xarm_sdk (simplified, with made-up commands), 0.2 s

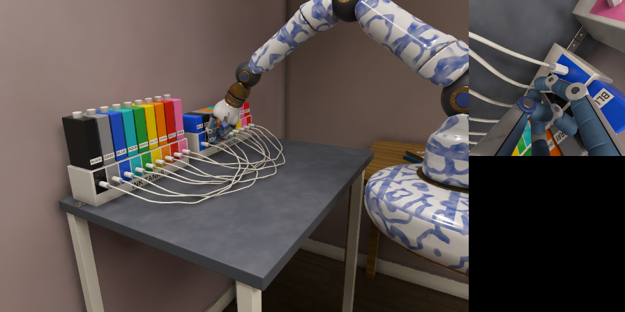R 740 -26 62, 56 2 -83, 83 4 56, 26, tips 0 28 100, 9 -15 140, -8 -15 140. Base. Camera 37 803 352, 57 -76 -31, -81 -59 -4
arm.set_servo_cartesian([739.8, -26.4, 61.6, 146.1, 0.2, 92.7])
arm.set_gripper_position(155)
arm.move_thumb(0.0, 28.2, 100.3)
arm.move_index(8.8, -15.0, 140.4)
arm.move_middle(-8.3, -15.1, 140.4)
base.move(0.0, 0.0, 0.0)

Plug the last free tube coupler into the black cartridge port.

arm.set_servo_cartesian([746.0, -24.9, 57.6, 145.0, 0.1, 92.6])
arm.set_gripper_position(39)
arm.move_thumb(0.0, 28.1, 100.1)
arm.move_index(3.6, 1.0, 145.2)
arm.move_middle(-1.8, -0.1, 144.2)
base.move(0.2, 0.0, 0.0)
